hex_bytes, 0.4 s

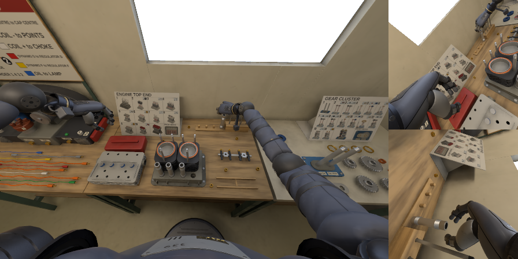R 200 576 633, 23 77 60, -93 0 37, 36, tips 15 22 124, 24 72 125, 6 72 125, -10 41 66, -22 39 60. L -359 387 353, 0 100 0, -44 0 -90, 24, tips 15 -27 124, 24 -67 125, 6 -67 125, -10 -40 66, -22 -39 59. Base. Head 2 49. Camera 739, 0 76 65, 100 0 0

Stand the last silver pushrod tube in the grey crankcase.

8C38128E7800800800A1C800800800800800800800800800800800800800800800800800800800800800BE9800800800800800800800800800800800800800800800800800800800800
